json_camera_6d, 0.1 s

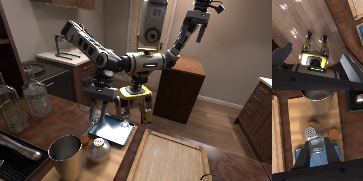R -146 103 481, -19 98 7, -97 -20 13, 29. L 272 -253 643, -11 87 48, -87 15 -47, 110. Base. Camera 1465, 11 -87 -48
{"right": {"position": [-0.146, 0.103, 0.481], "rotation": [-0.146, 0.047, -0.988, -0.971, -0.199, 0.134], "gripper": 0.029}, "left": {"position": [0.272, -0.253, 0.643], "rotation": [0.475, 0.474, -0.741, -0.873, 0.146, -0.466], "gripper": 0.110}, "base": [0.000, 0.000, 0.000]}

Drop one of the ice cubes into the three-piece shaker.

{"right": {"position": [-0.162, 0.108, 0.435], "rotation": [-0.137, 0.014, -0.990, -0.970, -0.202, 0.132], "gripper": 0.000}, "left": {"position": [0.272, -0.253, 0.643], "rotation": [0.475, 0.474, -0.741, -0.873, 0.147, -0.466], "gripper": 0.110}, "base": [0.000, 0.000, 0.000]}
